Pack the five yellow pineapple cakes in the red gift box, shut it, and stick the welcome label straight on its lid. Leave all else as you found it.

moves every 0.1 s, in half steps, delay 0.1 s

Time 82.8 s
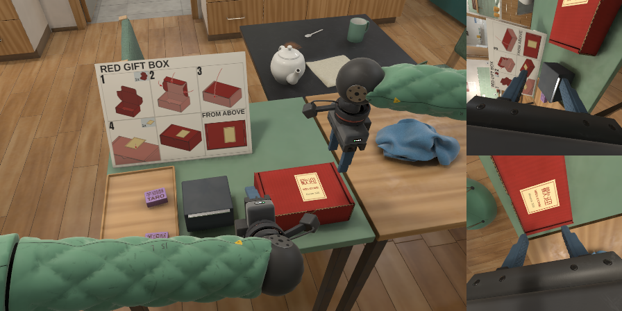C545 R559650396499600503489497599060e672591338 L506651364488547588507588454059e401583277

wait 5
L501496498
R498498496
hold
R499496497
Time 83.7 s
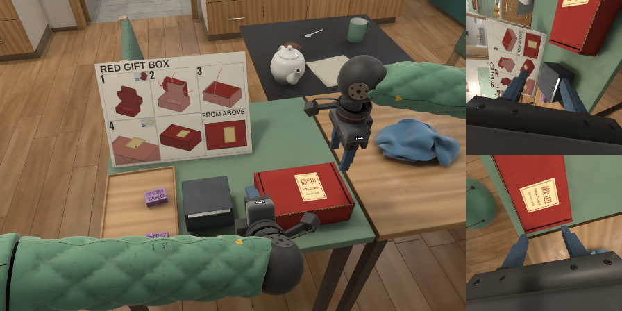C545 R559650396500600503489497599060e672591338 L507650364488547588507589454059e401583277

hold
hold
hold
hold
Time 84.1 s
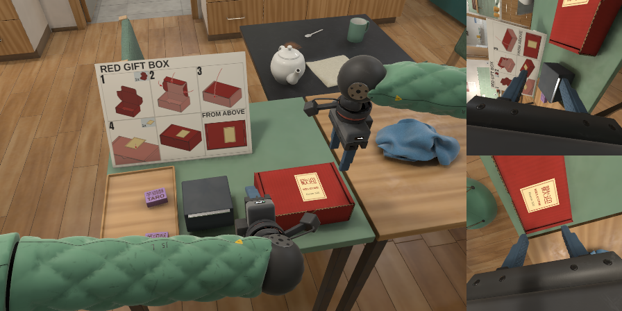C545 R559650396500600503489497599060e672591338 L506650364488547588507589454059e401583277

hold
hold
hold
hold
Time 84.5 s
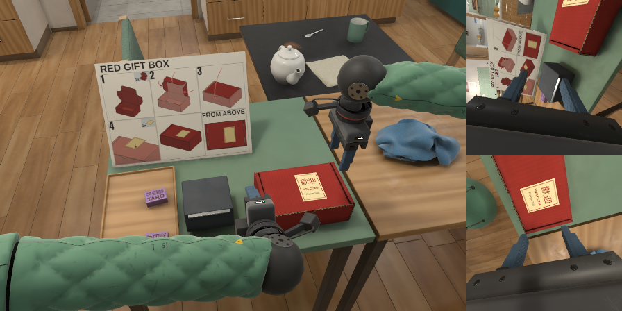C545 R559650396500600503489497599060e672591338 L506650364488547588507588454059e401583277

done
